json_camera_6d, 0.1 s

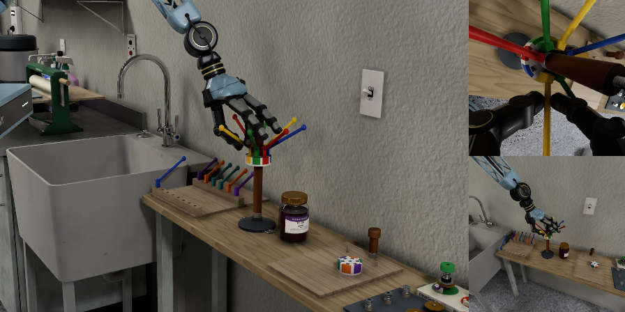R 19 -40 1616, 38 92 4, 70 -26 -66, 5, tips 0 -15 175, 30 95 176, 0 13 178, -30 94 176. Camera 612, 1 -97 -25
{"arm": {"position": [0.019, -0.040, 1.616], "rotation": [0.602, -0.277, 0.749, 0.703, -0.260, -0.661], "gripper": 0.005, "thumb": [0.000, -0.015, 0.175], "index": [0.030, 0.095, 0.176], "middle": [0.000, 0.013, 0.178], "ring": [-0.030, 0.094, 0.176]}}

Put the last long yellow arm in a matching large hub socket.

{"arm": {"position": [0.018, -0.042, 1.615], "rotation": [0.594, -0.290, 0.750, 0.706, -0.258, -0.659], "gripper": 0.004, "thumb": [0.000, -0.016, 0.175], "index": [0.030, 0.095, 0.176], "middle": [0.000, 0.013, 0.178], "ring": [-0.030, 0.094, 0.176]}}
